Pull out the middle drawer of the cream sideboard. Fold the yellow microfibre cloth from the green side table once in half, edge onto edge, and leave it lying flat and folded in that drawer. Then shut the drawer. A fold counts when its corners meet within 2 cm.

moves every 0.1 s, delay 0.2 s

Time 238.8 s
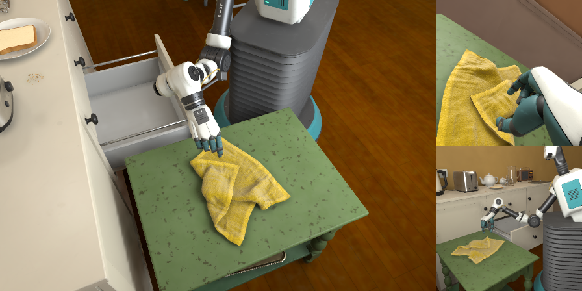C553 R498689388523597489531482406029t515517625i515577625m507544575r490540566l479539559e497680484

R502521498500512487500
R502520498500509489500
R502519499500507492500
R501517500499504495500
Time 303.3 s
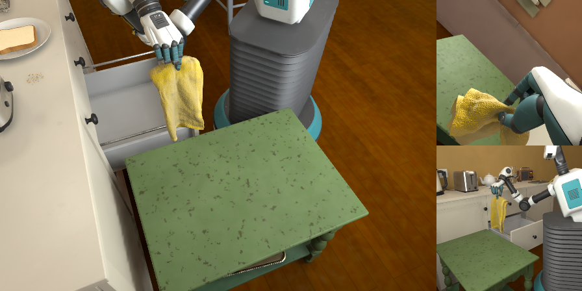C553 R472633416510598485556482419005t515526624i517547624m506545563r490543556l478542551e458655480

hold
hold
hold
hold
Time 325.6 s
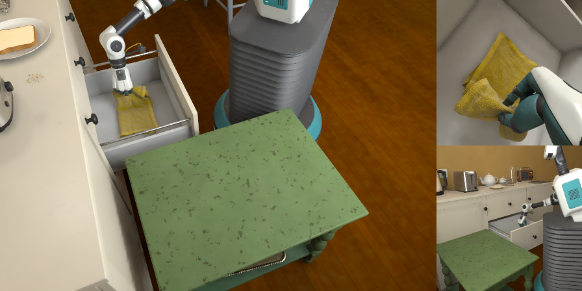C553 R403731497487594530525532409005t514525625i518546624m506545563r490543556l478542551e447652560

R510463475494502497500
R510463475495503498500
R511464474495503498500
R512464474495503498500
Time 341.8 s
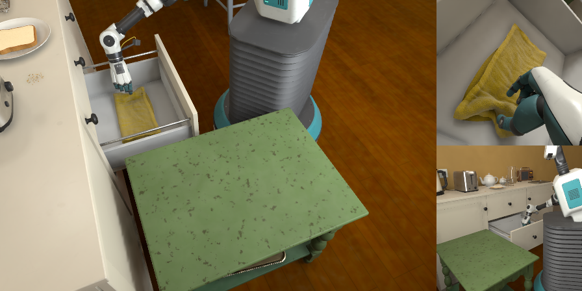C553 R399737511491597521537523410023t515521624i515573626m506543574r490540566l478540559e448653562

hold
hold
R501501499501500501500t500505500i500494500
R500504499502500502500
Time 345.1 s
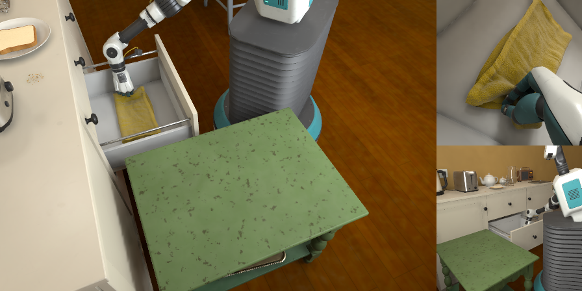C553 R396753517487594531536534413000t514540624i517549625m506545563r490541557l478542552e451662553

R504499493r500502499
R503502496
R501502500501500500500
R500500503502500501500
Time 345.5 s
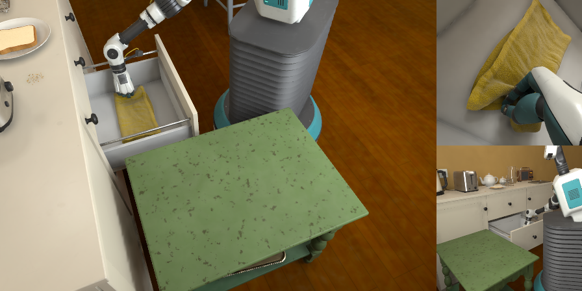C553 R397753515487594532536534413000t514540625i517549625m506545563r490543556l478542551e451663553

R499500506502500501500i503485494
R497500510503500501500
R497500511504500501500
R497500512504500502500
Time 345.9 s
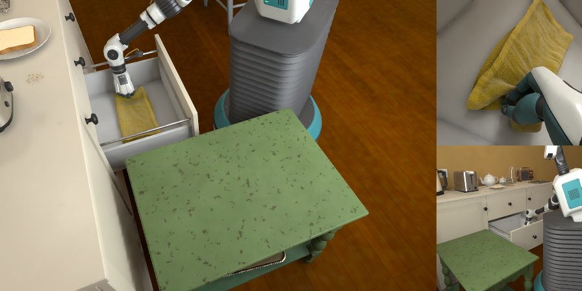C553 R396753516486593534535536414000t514539625i517548625m506545563r490543556l478542551e451662552

R497499511505500503500
R497500512505500502500
R497500510504500502500
R498499508503500501500
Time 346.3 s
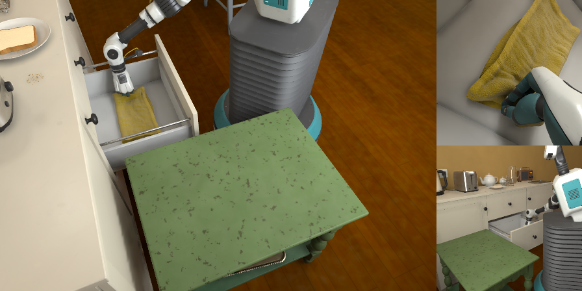C553 R395753520484591539535542416000t514539625i517548624m506545563r490543556l478542551e451662553

R499499506
hold
hold
hold
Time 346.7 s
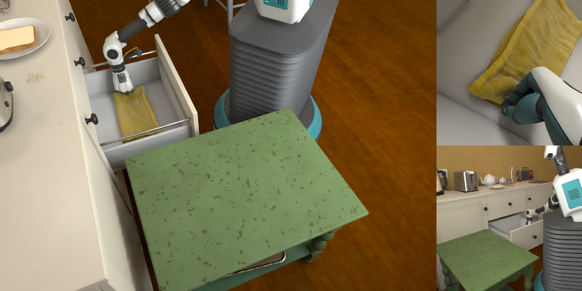C553 R394753522483589541534545417000t514539625i517548624m506545563r490543556l478542551e450661553

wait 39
R502496501500500501500
R502492501
R503486501499501501500
R504481499
R508475498498500500500
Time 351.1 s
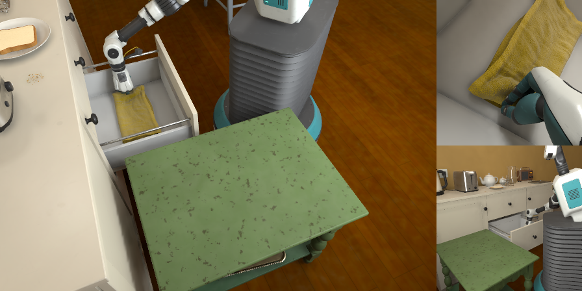C553 R394751522482589541534545417000t514539625i517548624m506545563r490543556l478542551e450660555

R512471497498500499500
R515469497497500497500
R517471496498500496500t501505499i501500500m500500501r500500501l501500501
R517475496498499496500t501503499i500502501m500499504r500498504l501499503
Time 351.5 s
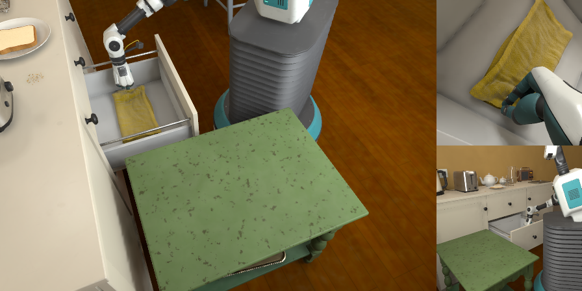C553 R398742521483591539534542416000t514539625i517548624m506545563r490543556l478542551e449652564

R515479496499499496500t501502499i500503501m500499507r500498506l501498505
R510485498m500499507r500498506l500498505
R507489499500500498500t501506498i501497499
Rm500500501r500500501l500500501
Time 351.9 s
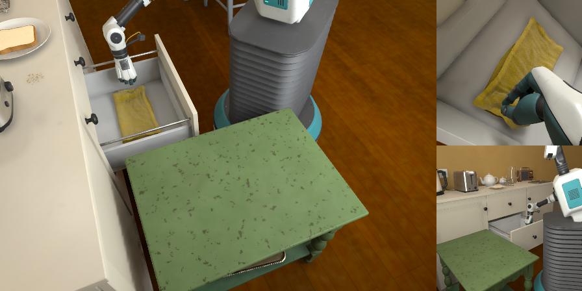C553 R403734519487592537537539416000t514539624i517551626m506544569r490541562l479540556e446643568

R502496500i500497499m500500498r500501499l501501499
Rt501504499i500499500m500500498
Rm500500499l501500500
Rt501506498i501498499
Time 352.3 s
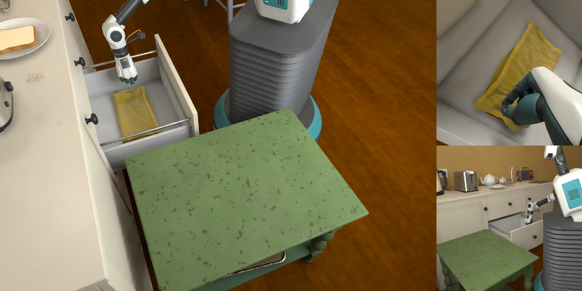C553 R404733519488592537537539416000t514539624i518550625m506543569r490541562l479540556e446642568

Ri500497499l500500499
Rr500500499l500500499
R501497501m500500499
Rt501504499
hold
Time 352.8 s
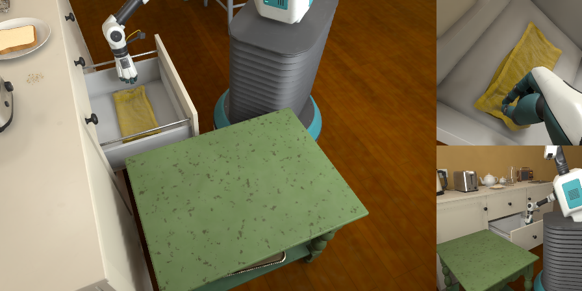C553 R404733519488592537537539416000t514541624i517552626m506544569r490541561l479540555e446642568

hold
R501497501t501504499
R501491500499500500500e502499500
R500482499e505494500
R500474500499500501500e507490500
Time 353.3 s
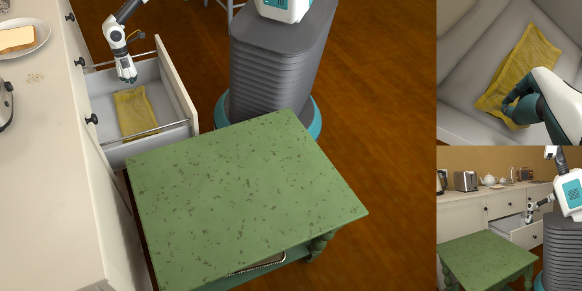C553 R404732519488592537537538416000t514540624i517551626m506543568r490541561l479540555e446641569

R502476501e510493498
R502483502501500500500e509498497
R503494502e506504495
Ri501497499
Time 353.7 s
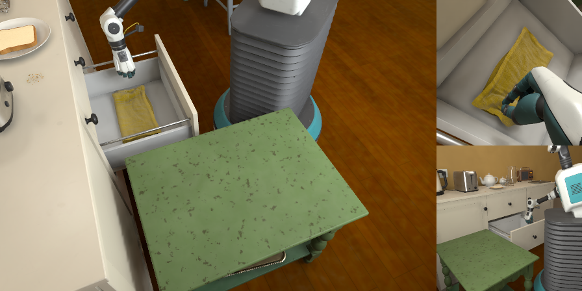C553 R404724519488592536537538415000t514540624i517551626m506543568r490541561l479540555e448636569

Rt501503499
hold
R501497501
hold
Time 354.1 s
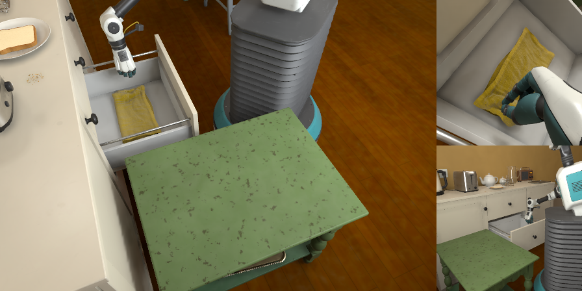C553 R404724519488592537537539416000t514540624i518551626m506543568r490541561l479540555e449637568

R502498499
R503499496500499500500
R506501491500498499500
R509504486499497499500
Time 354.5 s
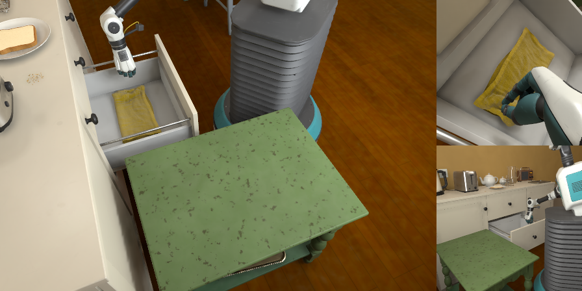C553 R405724519488592537538539416000t514540624i518551626m506543568r490541561l479540555e449637568

R514507480499495498500
R517509474499493498500
R520511469500492497500
R522512466500492497500
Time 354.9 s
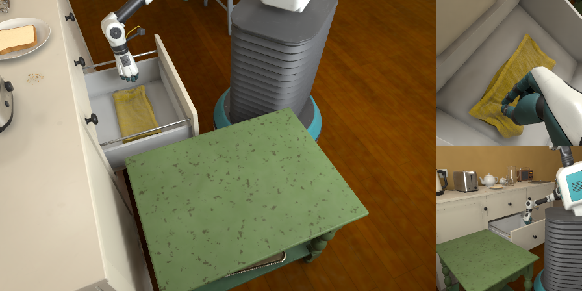C553 R409728512488593535544537418000t514540624i518551626m506543568r490541561l479540555e451644564

R523513463500492497500
R523513463500492497500
R523512462501492497500
R524512462501491497500
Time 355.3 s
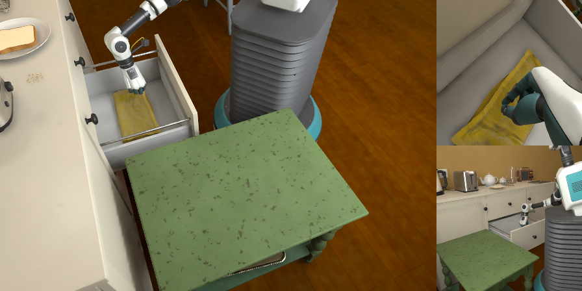C553 R417734498488593534554535423000t514540624i518551626m506543568r490541561l479540555e455655553

R525512461502491497500
R525512462502492498500
R524511463502492498500
R524511464502492498500
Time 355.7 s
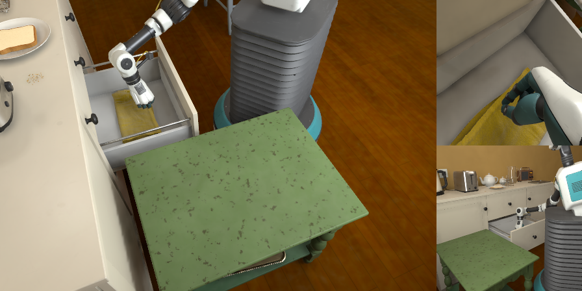C553 R426739483488593535564535431000t514540624i518551626m506543568r490541561l479540555e460663538

R523510465502492498500
R522509467502492499500
R519507473502493499500
R515505478501495500500
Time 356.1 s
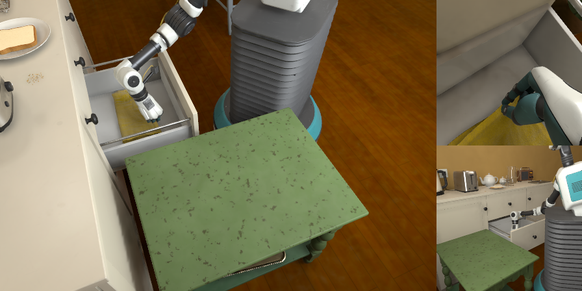C553 R435744469486592537572535439000t514540624i518551626m506543568r490541561l479540555e465667524

R511503485501497500500
R507501491501498500500
R504499495
R502499499500499500500
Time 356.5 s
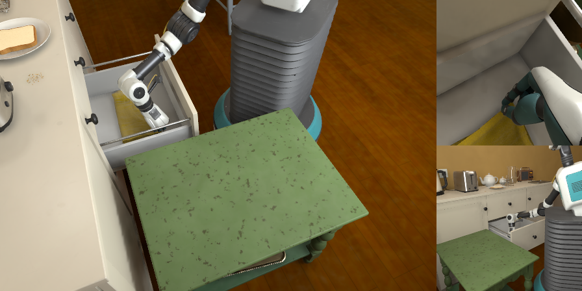C553 R439746463485591538575536444000t514540624i518551626m506543568r490541561l479540555e467668516

hold
hold
hold
R503502500
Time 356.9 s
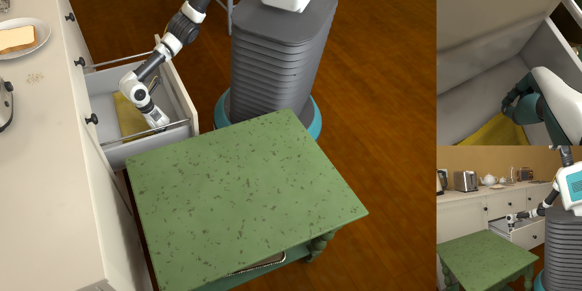C553 R440746462485591538575536445000t514540624i518551626m506543568r490541561l479540555e467668516

R505506500
R507510500
R505510500
R503510500
R501508500
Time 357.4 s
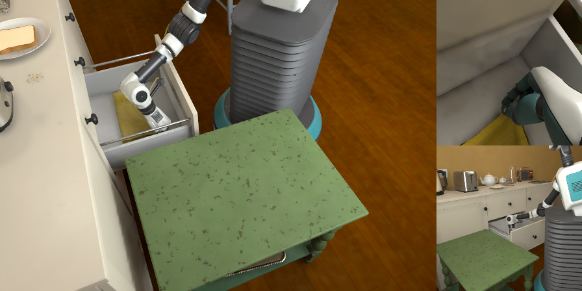C553 R441749462485591538575536445000t514540624i518551626m506543568r490541561l479540555e468668514

R500505500
R498502499
R496500498i500498499
R495499498t501506498i501492497
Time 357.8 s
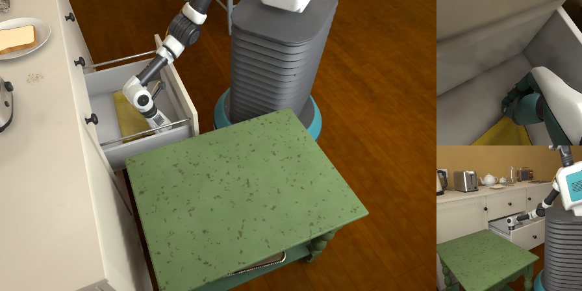C553 R441753462485591538575536445000t514540624i518551626m506543568r490541561l479540555e468668512

R494498497t502511496i502486494m500500499r500500499l500501499
R493498498t502515495i502483493m500500497r500500497l500501498
R494498497
R495498498m500500497r500501497l500501498
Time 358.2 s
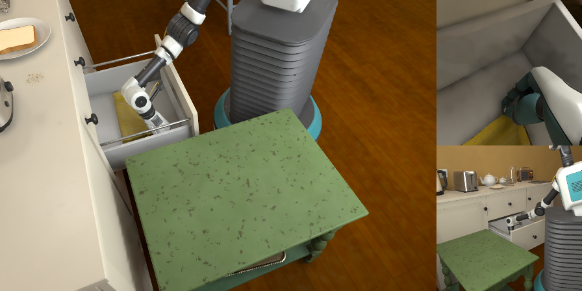C553 R439753461485591538575536445000t515541624i521549625m506544568r490541561l479540555e466666509

R496498498m500501498l500501498
R495497498m500501498r499501498
Rr499501498
R498497499t504516495i503484493m500501499l500500499
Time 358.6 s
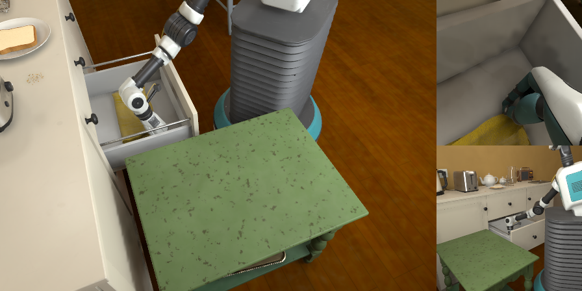C553 R437754460485591538575536445000t512541624i517549625m506544564r490542557l478542552e465663506

R499498500
hold
R501498501
hold
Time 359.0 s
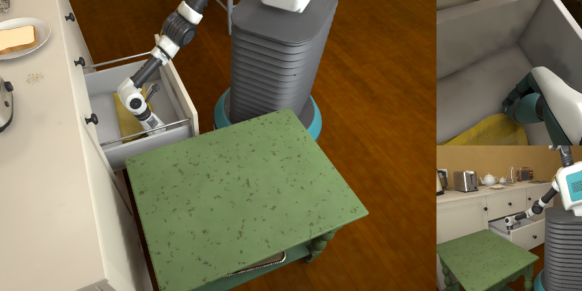C553 R436753460485591538575536445000t512541624i517549625m506545563r490543556l478542551e464662505

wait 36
R501497501
R502495501
R502493501
R503491501
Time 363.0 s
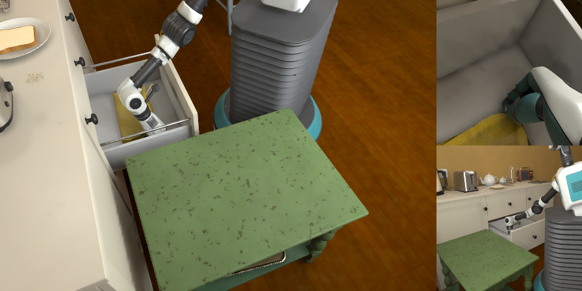C553 R436753460485591538575536445000t512542624i518549625m506545563r490543556l478542551e464663506

R503488501
R506485501
R509483501
R512482501
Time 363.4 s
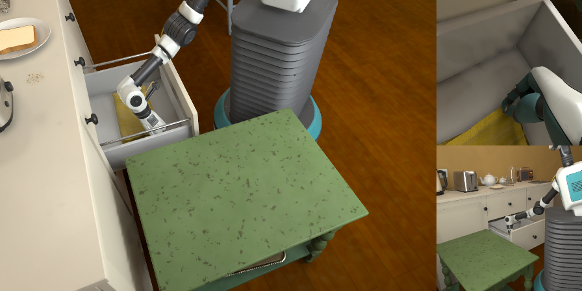C553 R437750460484591538575536445000t512542624i518549625m506545563r490543556l478542551e465665510

R511484500
R510486499t504511496i501490496m500500499r500501499l500501499
R508489498t503504498i500498499r500501500l501500500
R506492499t503503498m500499502r500499502l501499502
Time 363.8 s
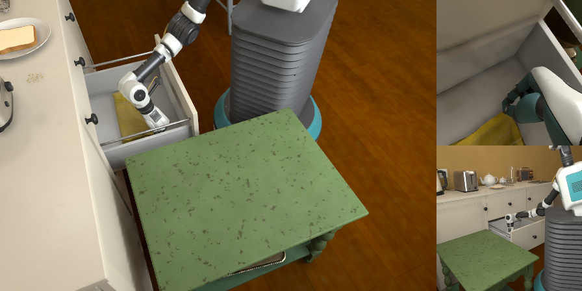C553 R441744460484591538575536445000t512541624i517550625m506545563r490543556l478542551e468668514

Ri501497499m500499504r500498503l501498503
Rm500499504r500499503l501499503
Rm500500503r500499502
Ri501497499m500500502r500500502
